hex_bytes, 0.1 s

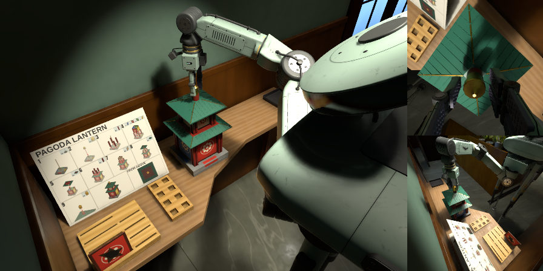R -53 534 889, 0 100 0, 23 0 97, 42. Base. Camera 889, -2 66 75, 100 4 0

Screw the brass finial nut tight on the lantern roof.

7FF8067787CB8447B66B0800800800
